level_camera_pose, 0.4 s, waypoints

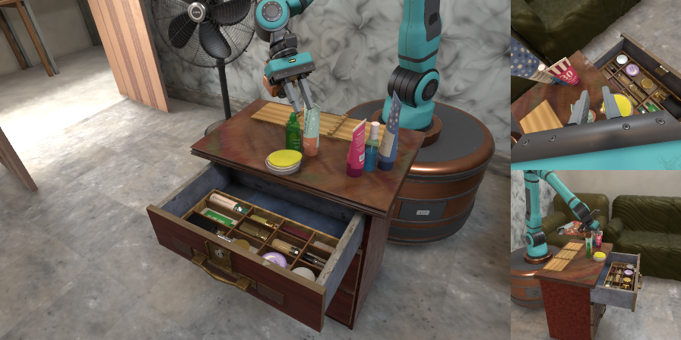R 87 359 734, 28 77 -57, -89 0 -45, 24. Camera 1152, -5 59 80, 100 8 0
R522590433528577443411500455024

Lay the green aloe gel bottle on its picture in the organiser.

R518588461509553416401500489028
